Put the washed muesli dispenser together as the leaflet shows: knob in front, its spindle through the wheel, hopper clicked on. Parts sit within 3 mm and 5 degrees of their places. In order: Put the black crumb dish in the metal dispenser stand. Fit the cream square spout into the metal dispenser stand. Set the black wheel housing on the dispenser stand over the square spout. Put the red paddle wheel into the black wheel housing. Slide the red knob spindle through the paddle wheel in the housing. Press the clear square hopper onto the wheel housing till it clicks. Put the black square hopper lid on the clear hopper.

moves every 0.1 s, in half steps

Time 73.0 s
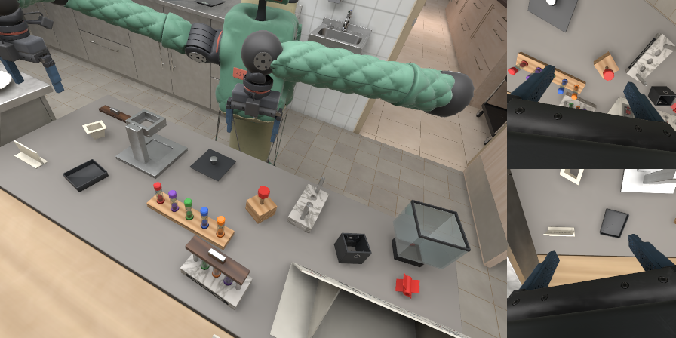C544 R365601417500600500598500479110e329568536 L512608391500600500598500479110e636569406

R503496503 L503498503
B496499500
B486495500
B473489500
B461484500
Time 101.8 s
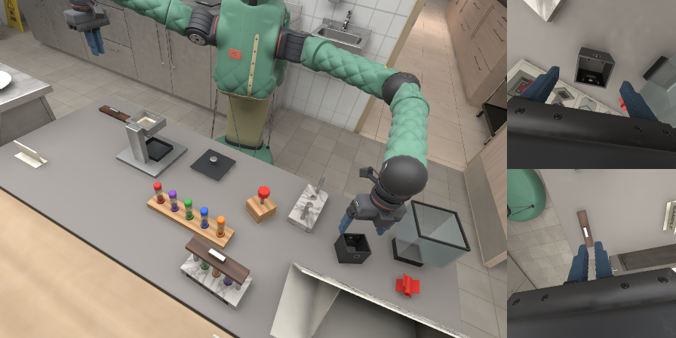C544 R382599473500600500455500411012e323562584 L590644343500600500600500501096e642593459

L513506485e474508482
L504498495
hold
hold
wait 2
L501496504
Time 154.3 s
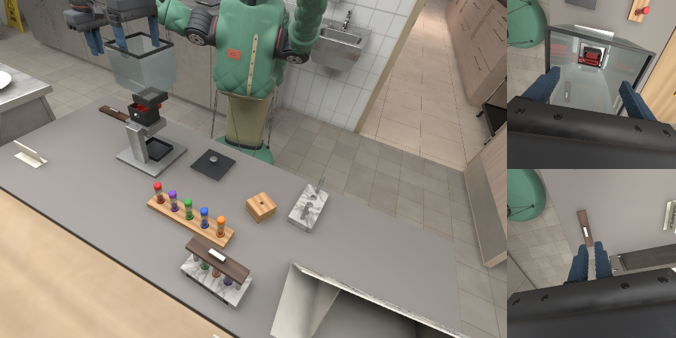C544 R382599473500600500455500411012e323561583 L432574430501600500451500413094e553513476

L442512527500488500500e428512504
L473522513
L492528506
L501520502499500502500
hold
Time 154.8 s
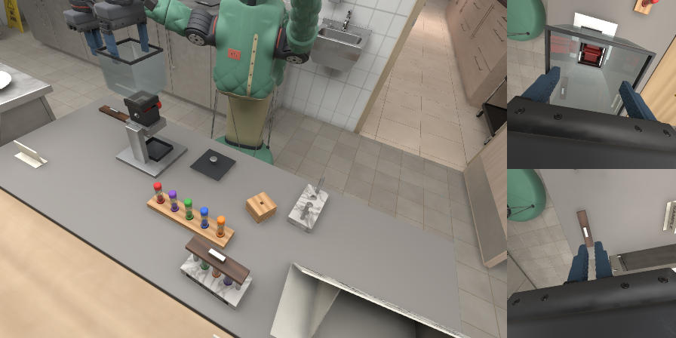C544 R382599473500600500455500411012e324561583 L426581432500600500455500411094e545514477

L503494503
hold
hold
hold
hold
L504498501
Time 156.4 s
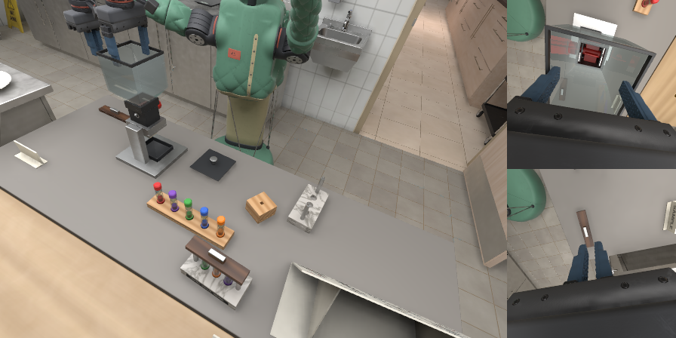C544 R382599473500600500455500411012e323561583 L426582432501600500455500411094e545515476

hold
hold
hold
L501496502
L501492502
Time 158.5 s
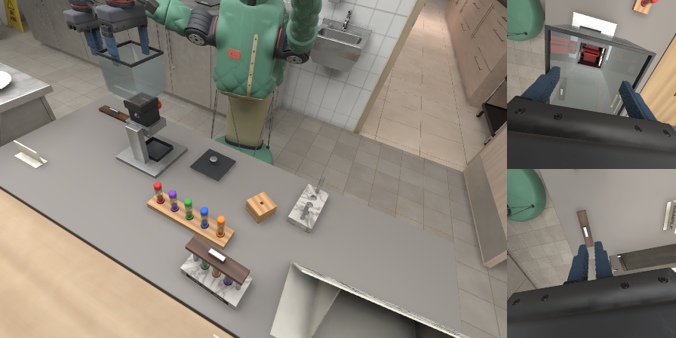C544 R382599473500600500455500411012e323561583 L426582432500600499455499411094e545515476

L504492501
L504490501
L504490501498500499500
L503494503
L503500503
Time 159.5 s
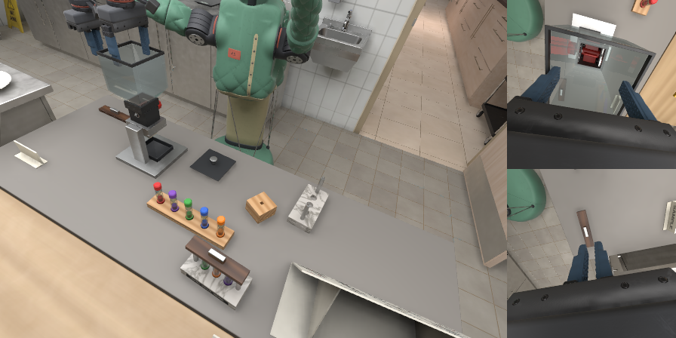C544 R382599473500600500455500411012e323561583 L426582432500600498455498411094e546514477

L501510502
L502498501
hold
hold
L503498503
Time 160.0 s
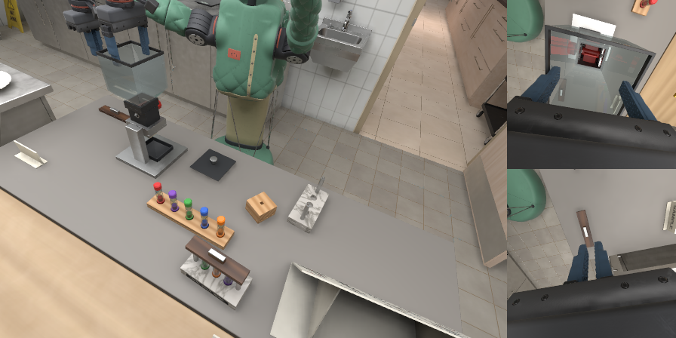C544 R382599473500600500455500411012e323561583 L426582432501600498455499411094e545514477

hold
hold
hold
L502488501498502499500
L502478501500506500500
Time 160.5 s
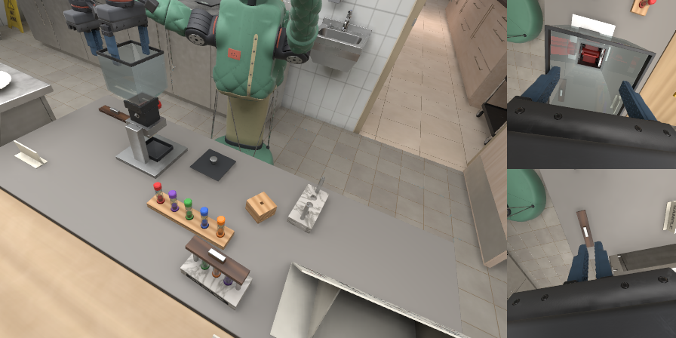C544 R382599473500600500455500411012e323561583 L426581432501600498454498411094e545514477

L503478503499516502500
L503486503499526502500
L503494503500534500500
L504496501500538500500
L504496501500540500500
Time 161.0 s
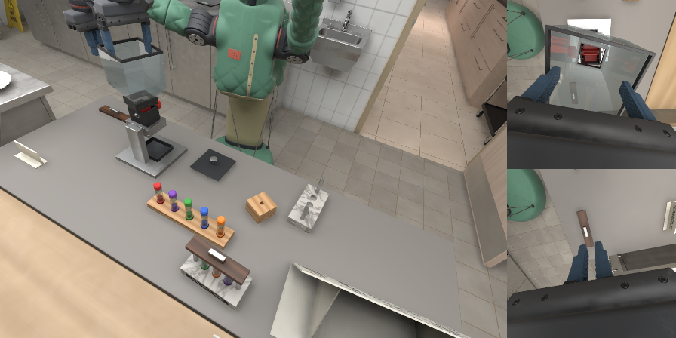C544 R382599473500600500455500411012e323561583 L426579432500600498432498427094e547516475

L503496503500538500500
L501498502500540500500
L501496502500540500500
L504496501500540500500
L503496503500540500500
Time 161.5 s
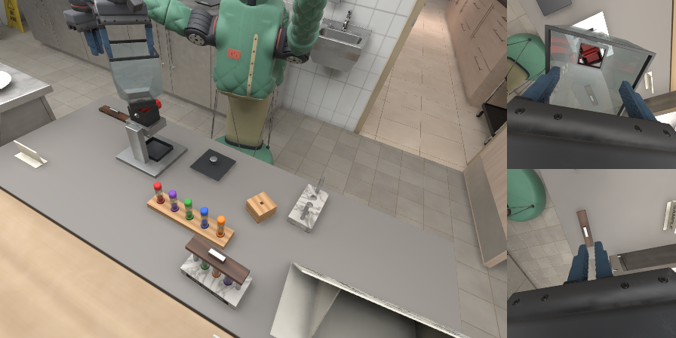C544 R382599473500600500455500411012e323561583 L426580432499600498411499455094e548521470

L503498503502538501500
L501496502502538501500
L504496501500540500500
L504496501500540500500
L503496503500540500500e487522486
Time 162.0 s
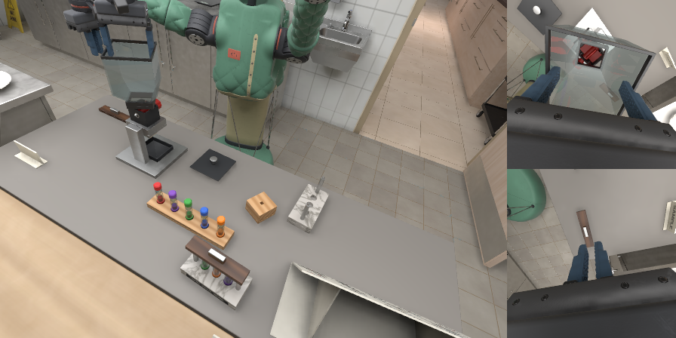C544 R382599473500600500455500411012e323561583 L426580432499600499401499489094e550525466

L501498502500538500500
L501498502500540500500
L503498503500540500500
L504496501500540500500
L504496501499538502500
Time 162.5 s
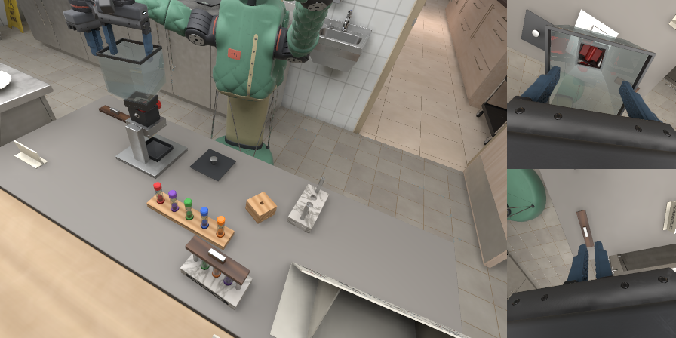C544 R382599473500600500455500411012e323561583 L426580432499600499403499524094e550529464

L504496501501534502500
L503496503500530500500
L501494502500522500500
L501496502500516500500
L504496501500508500500
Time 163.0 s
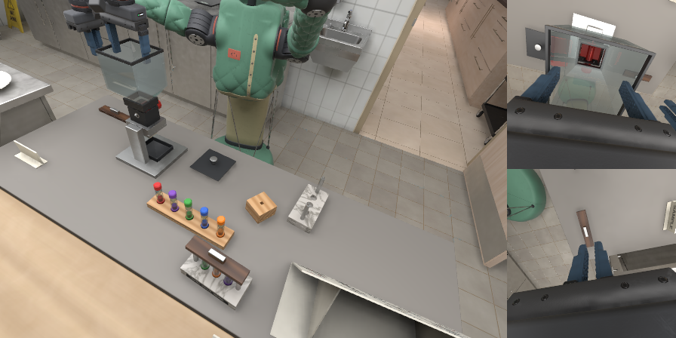C544 R382599473500600500455500411012e323561584 L426581432499600500410499545094e551532461

hold
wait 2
L503498503
L503500503500502500500
L504504501
L504504501
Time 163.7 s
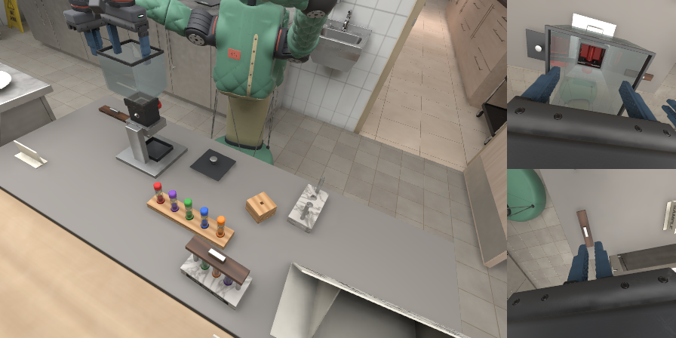C544 R382599473500600500455500411012e323561583 L426582432499600500411499546094e551533461

L504506501
L503506503
L501504502
hold
hold
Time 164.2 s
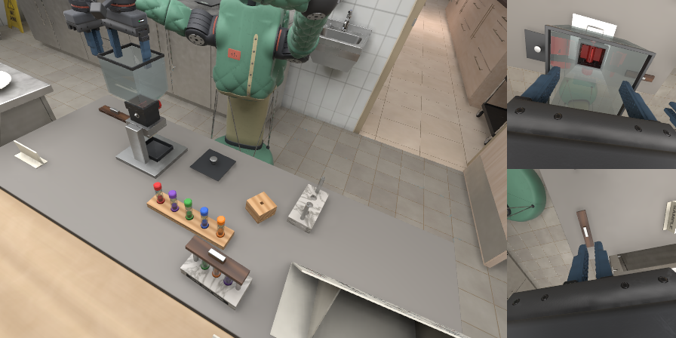C544 R382599473500600500455500411012e323561584 L426584432499600500411499546094e551533460

hold
L503500503500500500506
L503504503
L504508501
L504514501
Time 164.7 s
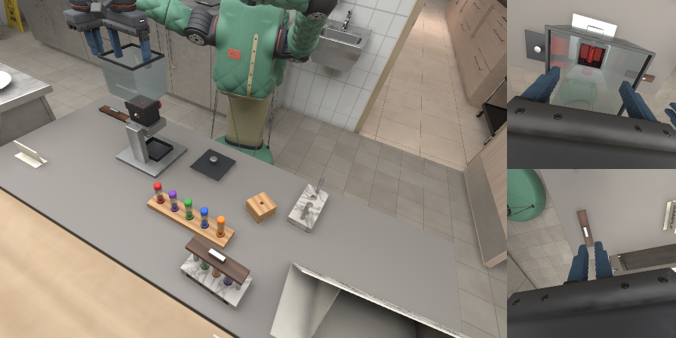C544 R382599473500600500455500411012e323561583 L426584432499600499411499546094e551534460

L502518501
L502522501
L502524501
L502520501
L501510502
L501502502
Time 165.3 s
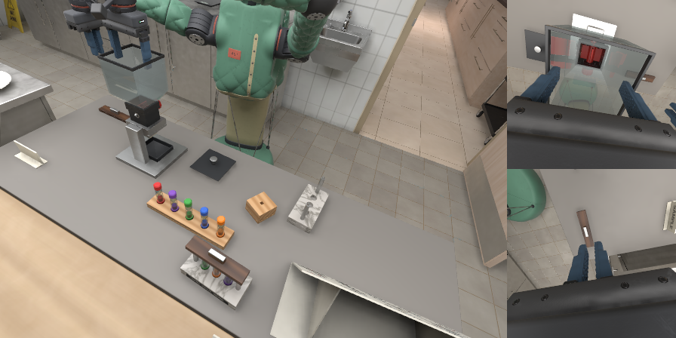C544 R382599473500600500455500411012e323561583 L426584432499600499411499546094e551534460

L503500503
L503498503
hold
hold
L503496503
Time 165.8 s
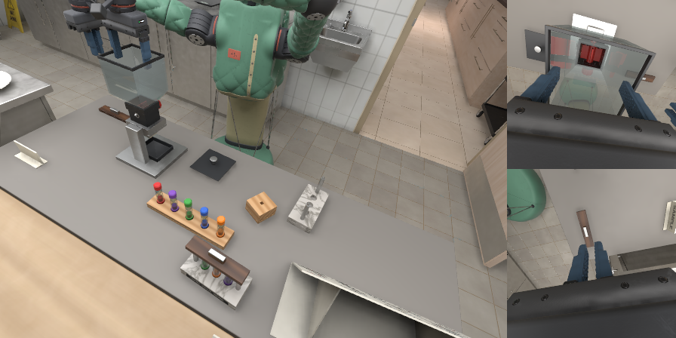C544 R382599473500600500455500411012e323561583 L426584432499600499411499546094e551534460

L503492503
hold
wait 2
L503494503
L504496501
hold
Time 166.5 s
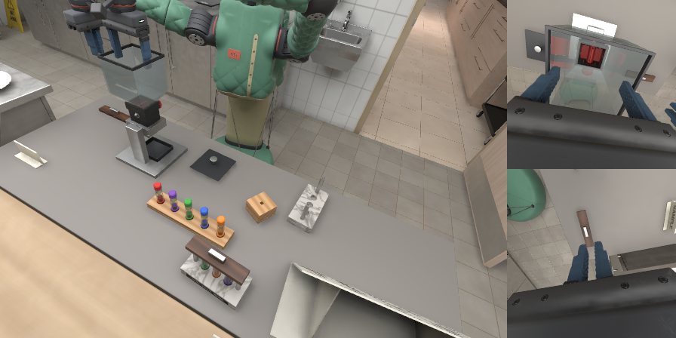C544 R382599473500600500455500411012e323561584 L426584432499600499411499546094e551534460

hold
hold
L501494502500500500490
hold
hold
hold
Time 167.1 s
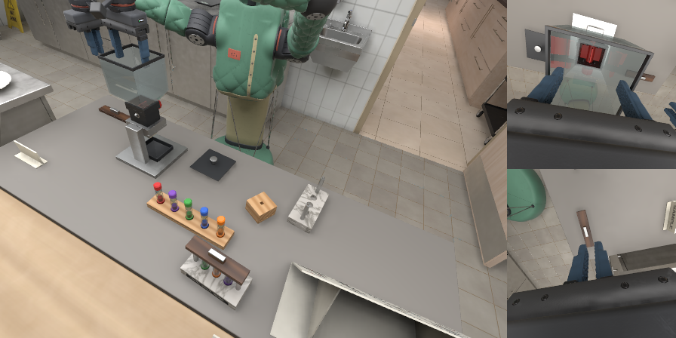C544 R382599473500600500455500411012e323561584 L426584432499600500411499546084e551534460

L504484501e485500502
L504454501
L503434503
L503438505
L503458503
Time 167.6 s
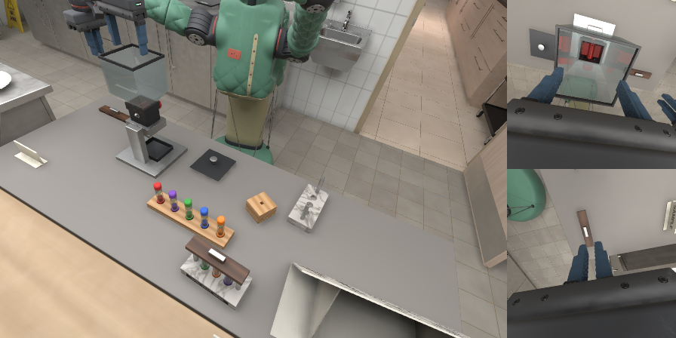C544 R382599473500600500455500411012e323561584 L426574432499600500411499546084e550530463

hold
L504494501
hold
hold
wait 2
L506498502
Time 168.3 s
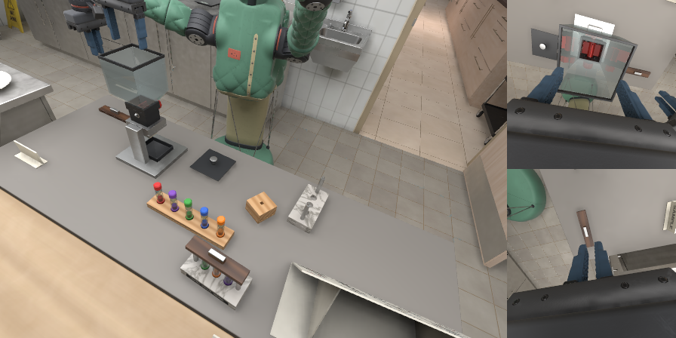C544 R382599473500600500455500411012e323561583 L426571432499600500411499546084e550529464

hold
hold
L503496503
hold
R501498502 L505496504499500502468
R481506488 L521494498
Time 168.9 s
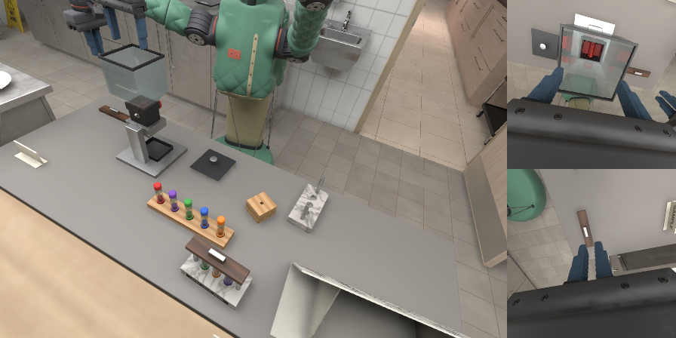C544 R381599473500600500455500411012e323561583 L427572432499600500411499546084e550529463

R456516471 L543492489
R437524457 L571490479500500500500
R430526453 L591490472
R439522459e502508480 L606494470e576508491
R456514473e503502482 L610502473500502500500e579512492
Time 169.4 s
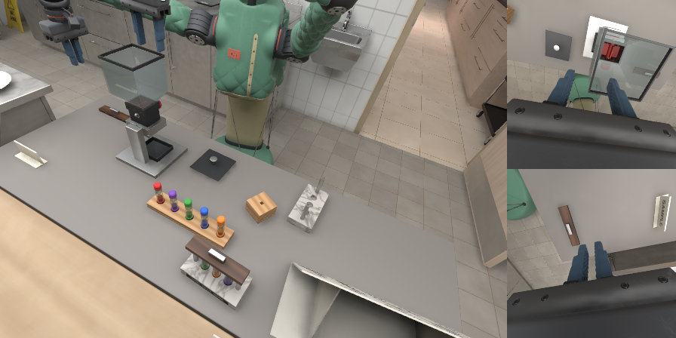C544 R366606463501600501455501411012e323565581 L445570426499600499411499546052e567529462

R477504487 L604514478e574520490
L595530480e568528486
L575552486501500498500
L552568494
L535586502
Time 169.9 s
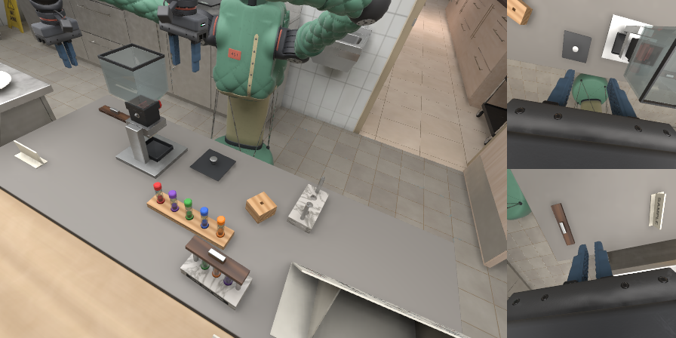C544 R363607461500600500455500411012e323565581 L466581421499600499411499546052e587534460

L526598505
L527608508e518548474
L527610508500502500500e517546476
L529606506e515548477
L530610504e514554475
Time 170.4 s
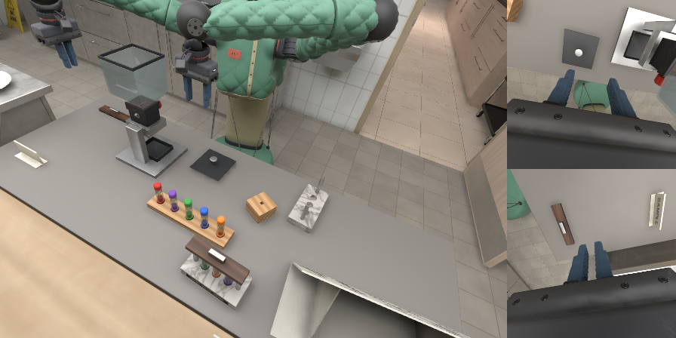C544 R363607461500600500455500411012e323565580 L472608422499600499412500547052e595544455

L530608504e513554477
L530608504e513554477
L530606504e511554478
L532604505e510554480
L530598504e507552481
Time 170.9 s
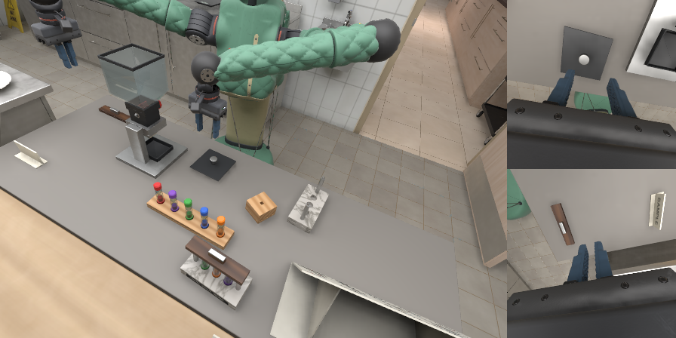C544 R363607461500600500455500411012e323565581 L479637423500600499412500547052e601556451

L526584503e505548483
L520564504500502500500e500538485
L516548503
L510524503
L506508502
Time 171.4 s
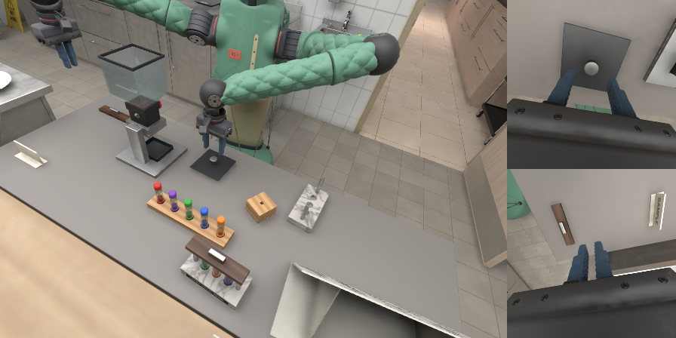C544 R363607461500600500455500411012e323565581 L484653423500600500412500548052e603564449

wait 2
L502496501
hold
R504496501 L502496501
R504496499 L501496498
hold
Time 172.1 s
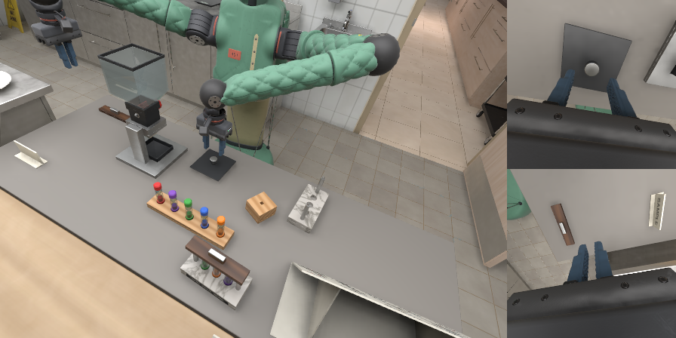C544 R363607461500600500455500411012e323565580 L483653423500600500412500548052e604564449

R504496501
hold
hold
L503520503
L503542503
L501550502
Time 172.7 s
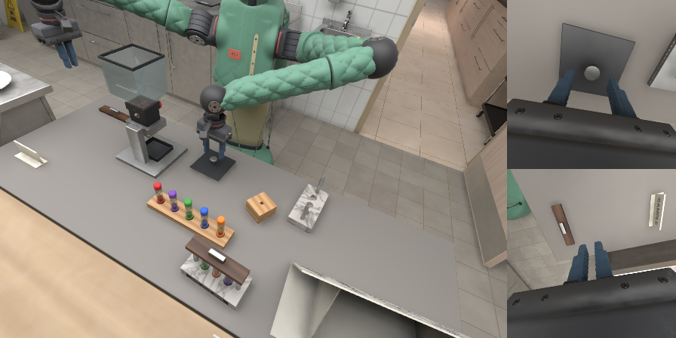C544 R363607461500600500455500411012e323565580 L484658423500600500412500548052e603566448

L501544502
L501538502500500500500
L501532502
L502518501e484514491
L502504501
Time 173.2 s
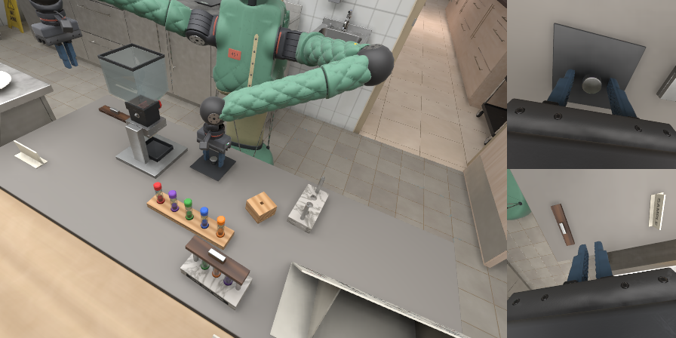C544 R363607461500600500455500411012e323565580 L483667423500600500412500548052e602571446

hold
hold
L502496501500500500460
L502496501500500500460
L501498502500500500460
L503498503500500500469
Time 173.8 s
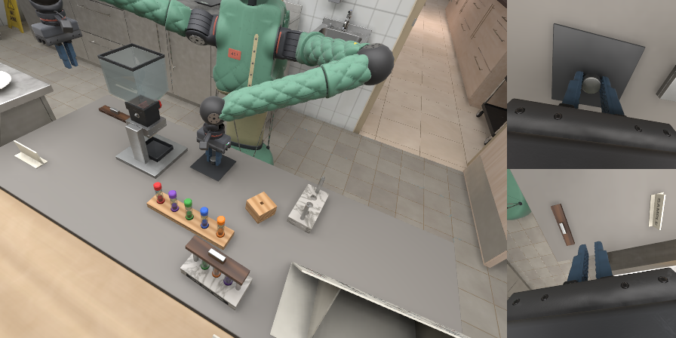C544 R363607461500600500455500411012e323565580 L483667423500600500412500548027e601570446

hold
hold
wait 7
L499468502
L498436501
L492404498
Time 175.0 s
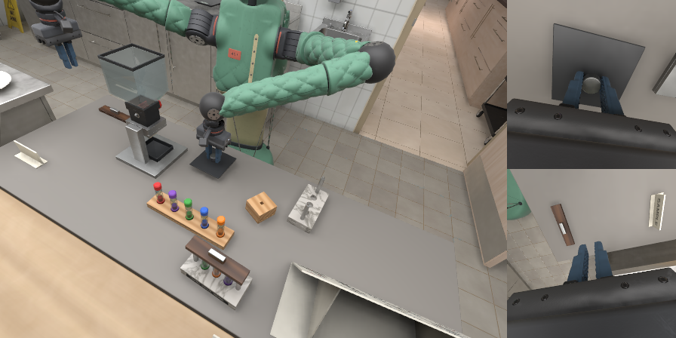C544 R363607461500600500455500411012e323565580 L483661423500600500412500548027e602568447

L488390499500498500500e487458511
L484384497e482450513
L482380497
L483380495
L483382495
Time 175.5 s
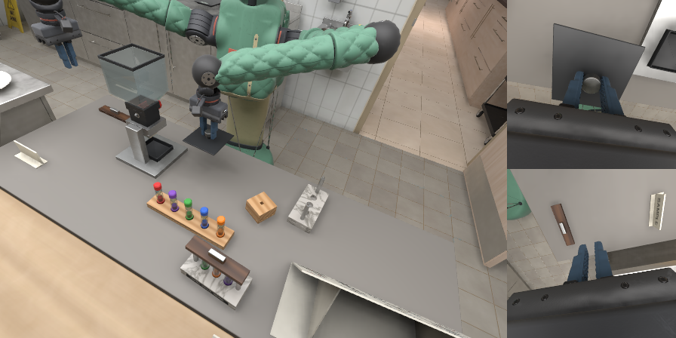C544 R363607461500600500455500411012e323565580 L479633422500600500412500547027e600555452

L483382495e472460511
L482384497e469458512
L482380497500498500500e467458513
L482382497e465462513
L480382496e461462512
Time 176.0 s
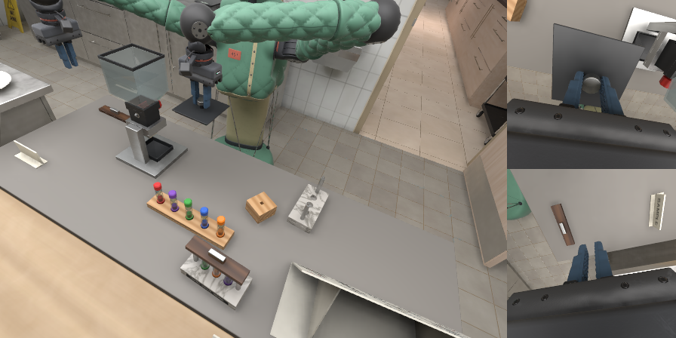C544 R363607461500600500455500411012e323565580 L474603421500600500412500547027e596543457

L480384496e457464511
L475386499e453466511
L473386499e447466512
L468396501
L462404503500498500500
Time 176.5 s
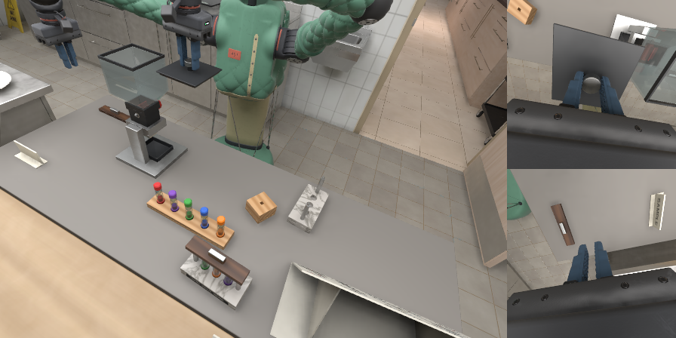C544 R363607461500600500455500411012e323565580 L467575420500600500411500547027e586532461

L447432512
L430454517
L411474526
L399486533e393494502
L395498540498500501500e390498506
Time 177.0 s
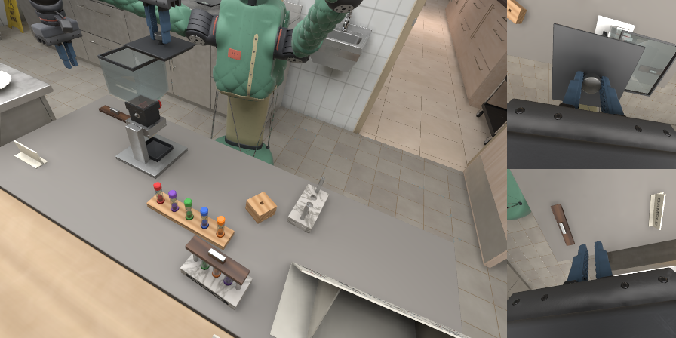C544 R363607461500600500455500411012e323565580 L447564425501600501411500546027e566527463

L399504540e394504505
L418514532
L436522525
L466530515
L487530509
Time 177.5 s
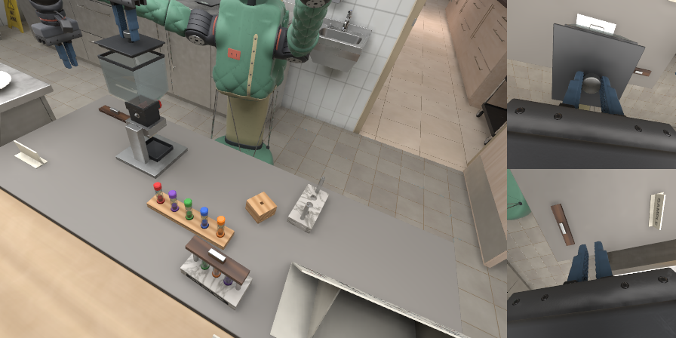C544 R363607461500600500455500411012e323564580 L427569432500600500411500546027e550528465

L499520504
hold
hold
hold
hold
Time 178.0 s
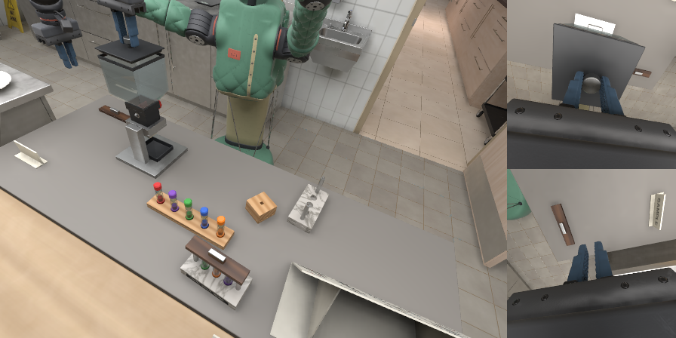C544 R363607461500600500455500411012e323564580 L426572432500600500411500546027e549529464

hold
hold
L506496502500498500500
hold
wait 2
L502498501
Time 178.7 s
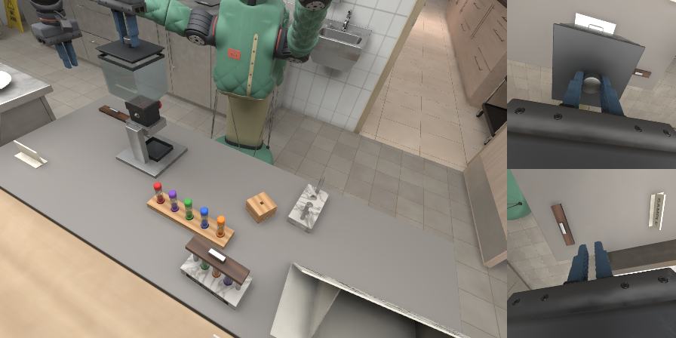C544 R363607461500600500455500411012e323564580 L426572432500600500411500545027e550529464

L502500501
L502504501501502502500
L502504501
L504506501
L503504503
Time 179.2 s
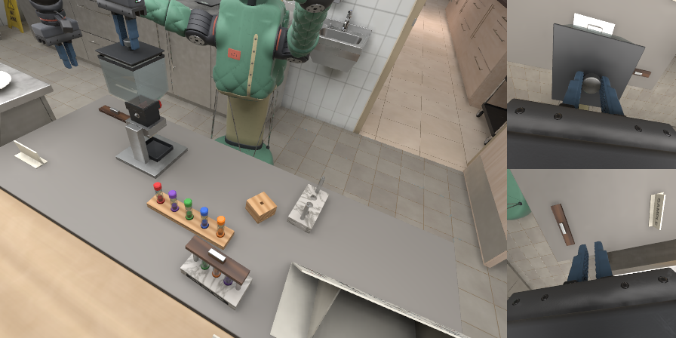C544 R363607461500600500455500411012e323564580 L426574432499600501411499546027e550530463

L503506503
L501506502
hold
L504500501
hold
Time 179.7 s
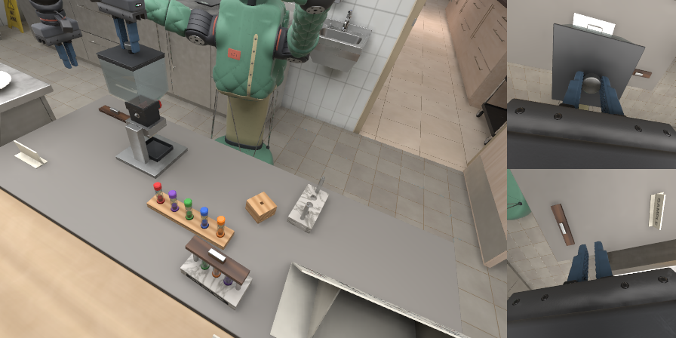C544 R363607461500600500455500411012e323564580 L426576432499600500411499546027e550530462

hold
hold
L501496502500500500519
hold
hold
hold
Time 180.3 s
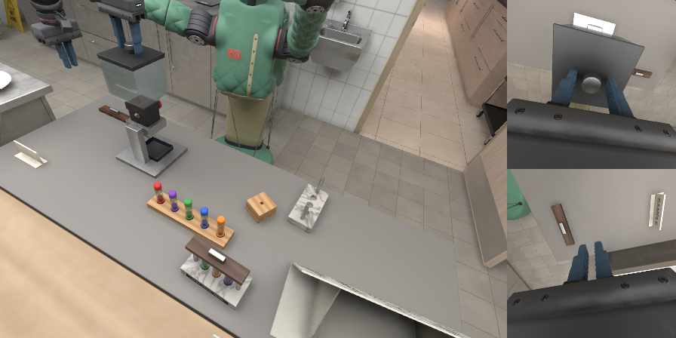C544 R363607461500600500455500411012e323564580 L426576432499600500411499546046e550530462

hold
hold
L504484501
L504462501
L507446506
L511446513
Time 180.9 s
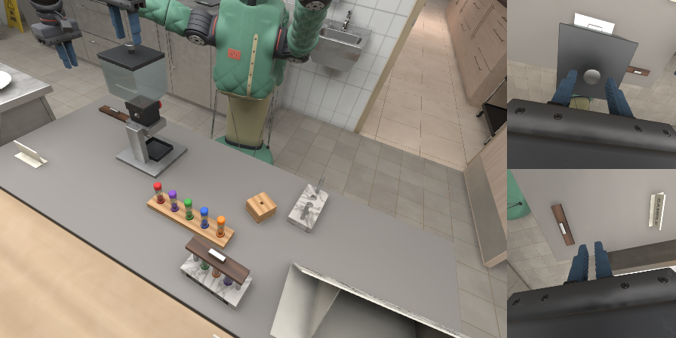C544 R363607461500600500455500411012e323564580 L427568432499600500411499546046e550528464

L525454528
L540462549e525478514
L557462569
L565464579
L563468577
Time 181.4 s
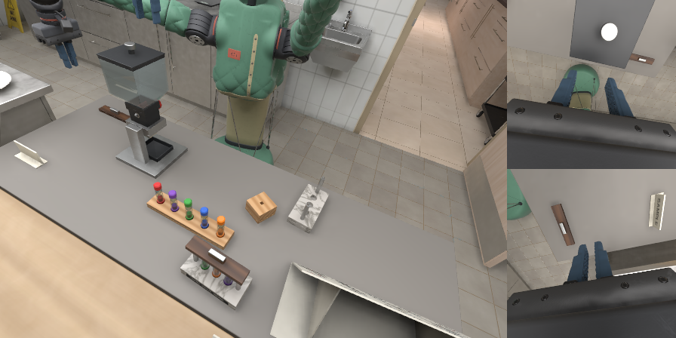C544 R364606461500600500455500411012e323564580 L439559447499600500411499546046e562521468

L555476568
L544482556
L533484543
L523488528
L513492514
